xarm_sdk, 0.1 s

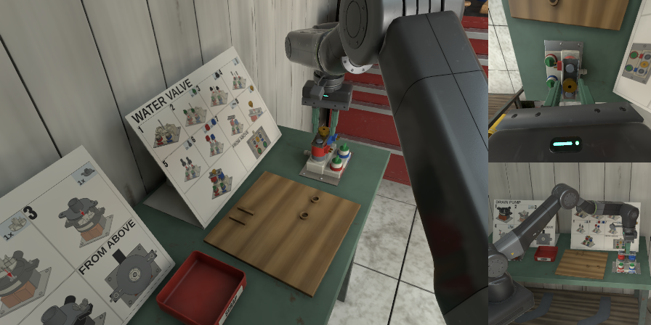R 726 -268 110, 0 0 -100, 75 67 0, 33. Camera 137 208 596, 73 -30 -62, -44 -90 -7
arm.set_servo_cartesian([726.2, -268.0, 110.4, -180.0, 0.1, 131.7])
arm.set_gripper_position(252)

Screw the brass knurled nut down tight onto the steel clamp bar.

arm.set_servo_cartesian([726.9, -267.8, 110.3, -180.0, 0.0, 148.7])
arm.set_gripper_position(0)
